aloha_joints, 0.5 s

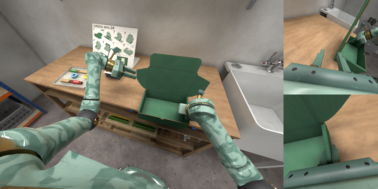R joints 35 20 -41 119 53 -124 86, 503 -130 828, 53 -1 -85, 4 -100 3, 9. L joints 43 11 12 92 112 -126 -5, 578 194 951, 30 -84 -46, -92 -38 8, 40. Torso joints 266. Base. Head 17 50. Camera 170 23 1297, 62 19 -77, 29 -96 0
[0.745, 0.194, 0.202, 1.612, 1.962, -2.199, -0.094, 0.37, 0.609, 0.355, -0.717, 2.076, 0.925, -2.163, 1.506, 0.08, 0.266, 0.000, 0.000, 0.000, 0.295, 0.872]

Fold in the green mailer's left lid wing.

[0.680, 0.168, 0.167, 1.690, 2.020, -2.194, -0.125, 0.46, 0.610, 0.353, -0.726, 2.072, 0.911, -2.170, 1.506, 0.04, 0.266, 0.000, 0.000, 0.000, 0.295, 0.872]
